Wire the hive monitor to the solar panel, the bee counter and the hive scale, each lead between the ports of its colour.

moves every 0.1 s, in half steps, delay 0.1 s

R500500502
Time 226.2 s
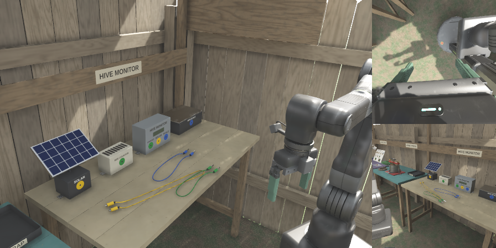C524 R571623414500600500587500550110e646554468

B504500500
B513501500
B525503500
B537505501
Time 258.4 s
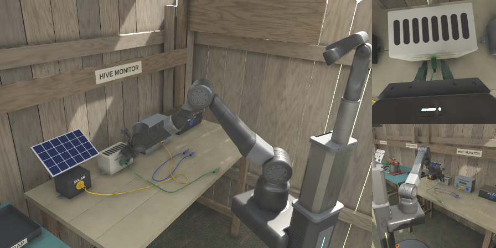C524 R428702575459587528556500583034e518592531

R540438480500504500500
R563422477500512500500
R589432482500526500500
R608456492500542500500
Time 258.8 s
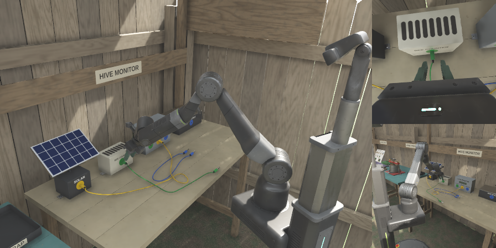C524 R436690571460587530559500580034e527582527

R616482503500552500500
R621500512500556500500
R625510514500558500500
R625510514500558500500
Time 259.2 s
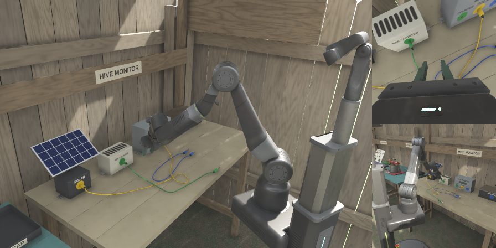C524 R461685571473586542584500554034e540572524

R627510512500560500500
R627510512498560500500
R628510510498560500500
R628510508500560498500
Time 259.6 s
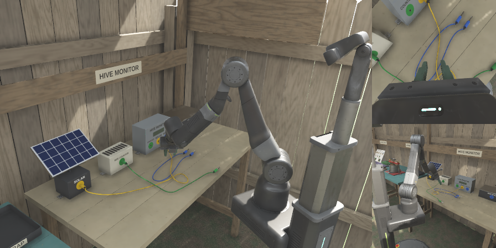C524 R489687574493587550599501512034e548567524

R628510508500560498500
R628512508500560500500
R628518508500558500500
R624526506500554498500
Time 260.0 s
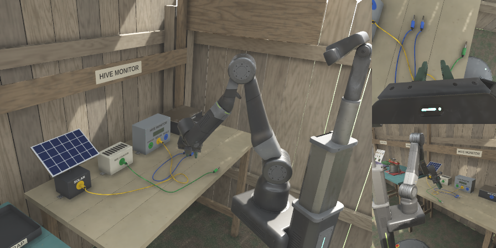C524 R517690576516587547595501467034e554564525

R608534506498540498500
R588538506498524500500
R560532503500510500500
R534522502
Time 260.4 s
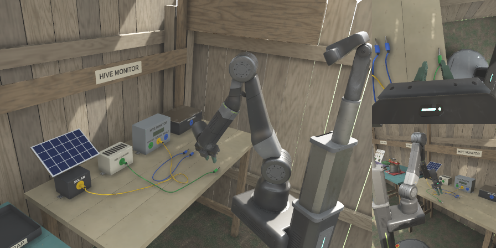C524 R540697578530587540580500440034e555564530

R514510500
R504504498500500500500
hold
hold
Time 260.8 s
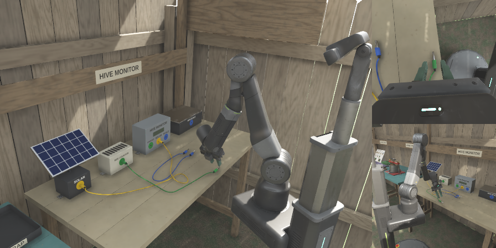C524 R545700578530587540580500440034e554565532

hold
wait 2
R502512502500498500500
R502526502
R500540502500496500500
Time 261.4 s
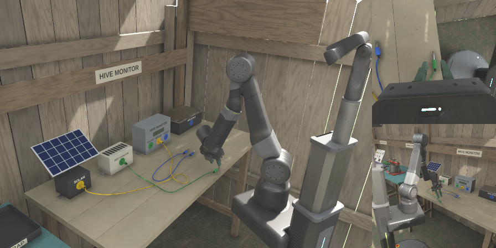C524 R545701578530587540580500440034e553566533

R500546500500496500500
R500538498
R500522498
R502508498
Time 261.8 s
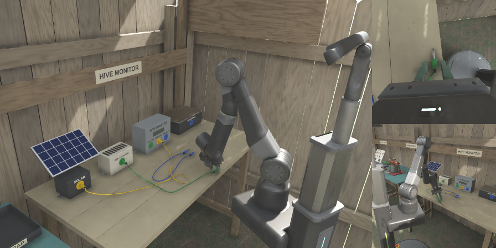C524 R544710578530586541581500442034e544572538

hold
R502500500
R502500500500500500466
hold
hold
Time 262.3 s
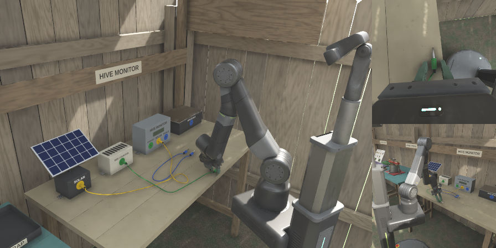C524 R545711578530586541581500442034e543573539

hold
hold
hold
hold
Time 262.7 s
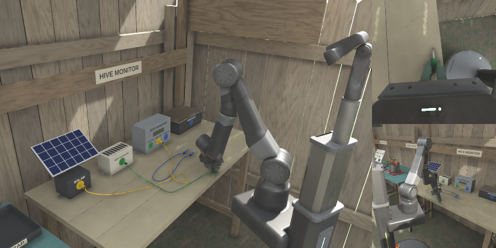C524 R545711578530586541581500442013e543573538

hold
R498484502
R493464505500498500500
R479436512500488500500
R459420522500476500500
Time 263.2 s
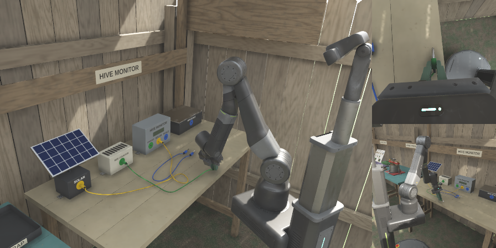C524 R542703579528587542584500445013e550568534

R436428533500458500500
R419450543500442500500
R408472548502436500500
R404486548502434502500
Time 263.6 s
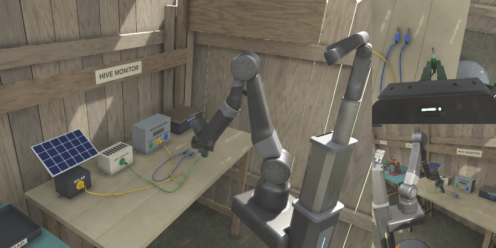C524 R528692587513587548597499475013e558563532

R402492547500434502500
R402494545500434500500
R405496544500436500500
R409496542500438502500
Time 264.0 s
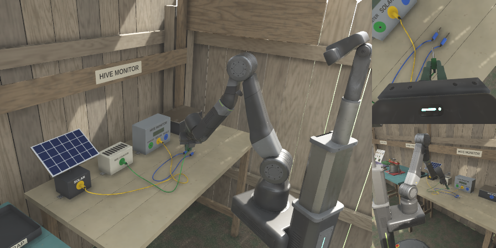C524 R503690598486587548595499530013e554566538

R417500537500442502500
R428504532500448502500
R437506527502456502500
R445510526502460500500
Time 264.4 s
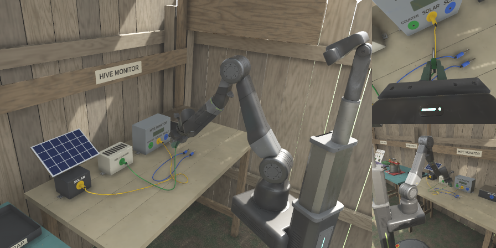C524 R488691605469587539579501562013e550569543

R451518525500464498500
R451524525500466500500
R453532525500474500500
R455536525500484500500
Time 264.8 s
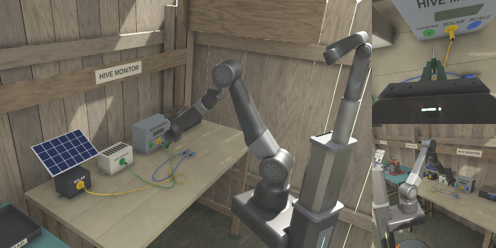C524 R476696611460587530560500580013e543575548

R468530521
R483520512
R494508503
R500500500
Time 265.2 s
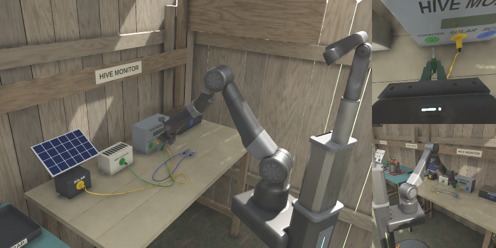C524 R469702614459587528556500583013e537582553

hold
hold
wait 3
R496496504
R487494509
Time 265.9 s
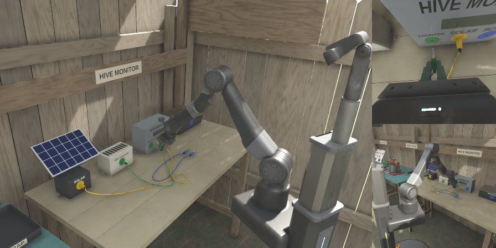C524 R469702615459587528556500583013e536582553

R482496514
R480498516
R478496516
R476496515
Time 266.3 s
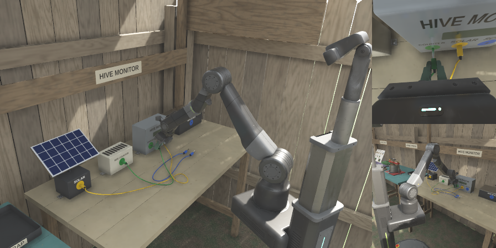C524 R465702618459587528556500583013e534585554

R478498518
R476498517
R478498516
R474498517
